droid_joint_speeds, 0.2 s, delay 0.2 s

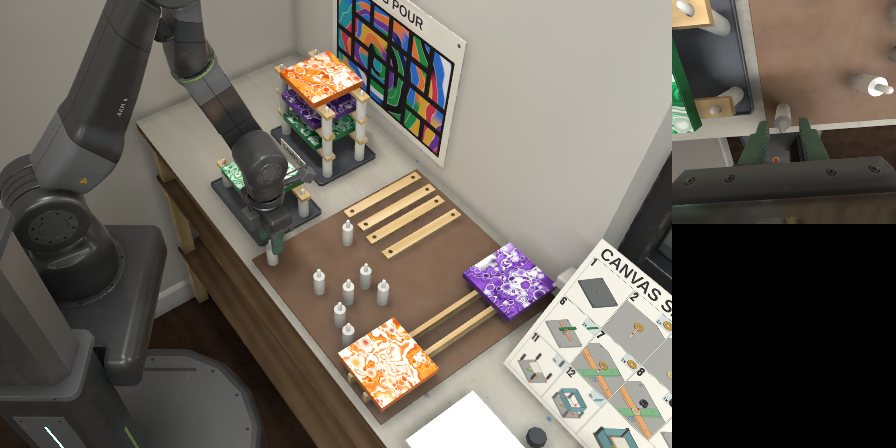R joints 61 45 115 0 19 -7, 170 -334 877, 0 0 -100, -81 -59 0, 35. Torso joints 538. Base. Camera -627 -461 1919, 63 0 -78, 0 -100 0

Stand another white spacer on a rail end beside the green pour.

[0.00, 0.00, 0.00, 0.00, 0.00, 0.00, 0.68, -0.001, 0.000, 0.000, 0.00]
